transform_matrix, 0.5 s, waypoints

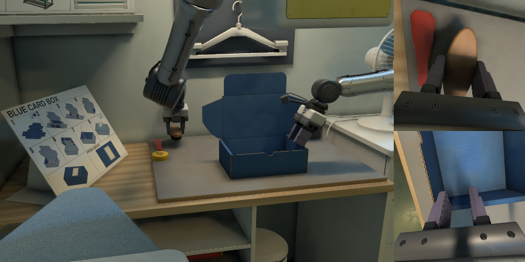R 198 -108 114, 8 46 -88, 99 -16 0, 31. L 579 197 75, 26 -4 -97, -15 -99 0, 44. Base. Camera -768 541 479, 91 -29 -28, -31 -95 -2
right matrix: 0.141 0.987 0.077 0.198 0.871 -0.161 0.465 -0.108 0.471 0.001 -0.882 0.114; gripper: 0.031
left matrix: 0.954 -0.148 0.259 0.579 -0.143 -0.989 -0.036 0.197 0.262 -0.003 -0.965 0.075; gripper: 0.044
base: 0.000 0.000 0.000

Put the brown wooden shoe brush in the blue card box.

right matrix: 0.143 0.987 0.078 0.198 0.872 -0.163 0.461 -0.108 0.468 0.002 -0.884 0.109
left matrix: 0.899 -0.349 0.265 0.399 -0.339 -0.937 -0.082 0.242 0.277 -0.016 -0.961 0.126; gripper: 0.029
